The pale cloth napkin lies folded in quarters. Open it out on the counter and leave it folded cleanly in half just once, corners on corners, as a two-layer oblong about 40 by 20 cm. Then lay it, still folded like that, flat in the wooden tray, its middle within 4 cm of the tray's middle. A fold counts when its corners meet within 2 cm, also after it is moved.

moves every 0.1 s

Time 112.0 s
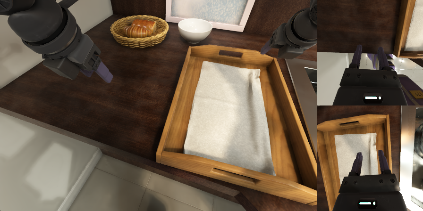C549 R578554345517579560596500473038e576522261 L470550315517591538592499460038e413522274

R491480469492500503500 L494498502
R490480470492500503500 L498499500501500500500
R492484476493500502500
R495489482495500501500
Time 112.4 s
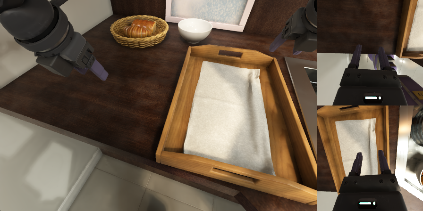C549 R573546334514585550596500473038e579516256 L468549316518590539592499460041e412523273

R498494490
R499498496
hold
hold
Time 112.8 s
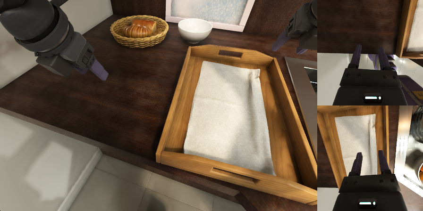C549 R573545332514586548596500473038e580515255 L468550316518590539592499460041e412523273

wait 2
L502498498
hold
L502499498
hold
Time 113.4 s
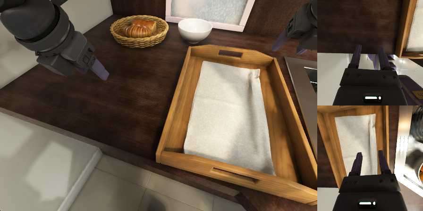C549 R573545332514586548596500473038e580515255 L469549316518590539592499460041e412523273

hold
hold
hold
hold
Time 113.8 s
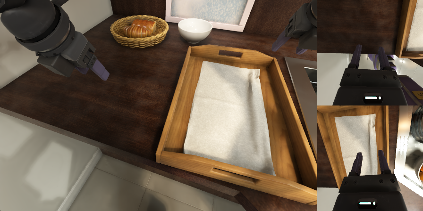C549 R573545332514586549596500473038e580515255 L469549316518590539592499460041e412523273

hold
hold
hold
hold
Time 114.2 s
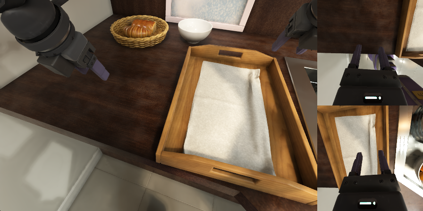C549 R573545332514586549596500473038e580515255 L469549316518590539592499460041e412523273

done
